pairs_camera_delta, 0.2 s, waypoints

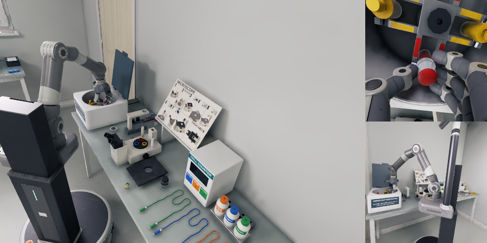R -601 -140 1685, -5 81 58, 68 -40 62, 26, tips 0 -25 176, 30 18 177, 0 25 179, -30 18 177. Base. Camera 1844, 12 -82 -56

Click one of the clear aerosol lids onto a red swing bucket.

position x=+1 y=+2 z=+0 rotation rx=+2.6 ry=-0.8 rz=+1.7 grip=-15 thumb thumb_x=+0 thumb_y=+5 thumb_z=-1 index index_x=+0 index_y=+0 index_z=+0 middle middle_x=+0 middle_y=-8 middle_z=-2 ring ring_x=+0 ring_y=+0 ring_z=+0
